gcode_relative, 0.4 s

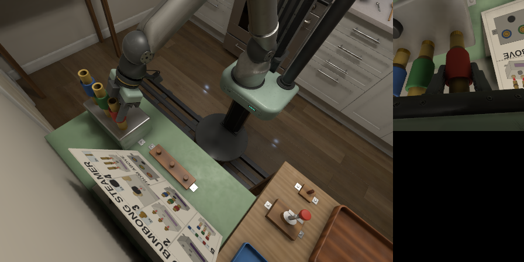R 632 -146 182, 46 -11 -88, 23 97 0, 42. Camera 759 230 713, -42 -26 -87, -68 73 11

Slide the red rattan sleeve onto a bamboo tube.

G91 G1 X0.0 Y0.0 Z0.0 A0.0 B0.0 C0.0 S54.6
